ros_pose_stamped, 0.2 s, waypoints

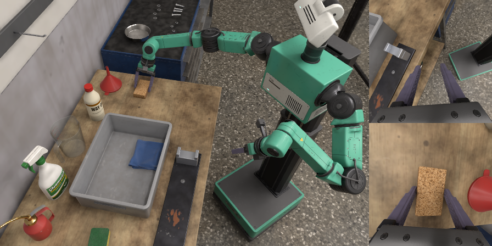R 467 -583 26, 31 3 -95, 68 -71 19, 64. L 378 54 162, 1 -56 -83, -95 25 -18, 46. Camera 933 463 1116, -37 -52 -77, -83 56 2
right_pose: {position: {x: 0.4671, y: -0.5831, z: 0.0263}, orientation: {x: 0.912, y: 0.379, z: 0.150, w: 0.044}}
right_gripper: {position: 0.0639}
left_pose: {position: {x: 0.3779, y: 0.0543, z: 0.1618}, orientation: {x: 0.562, y: -0.773, z: 0.239, w: 0.170}}
left_gripper: {position: 0.0459}

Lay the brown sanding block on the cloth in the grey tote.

right_pose: {position: {x: 0.4690, y: -0.5800, z: 0.0478}, orientation: {x: 0.912, y: 0.379, z: 0.150, w: 0.044}}
right_gripper: {position: 0.0536}
left_pose: {position: {x: 0.3779, y: 0.0543, z: 0.1617}, orientation: {x: 0.562, y: -0.773, z: 0.239, w: 0.170}}
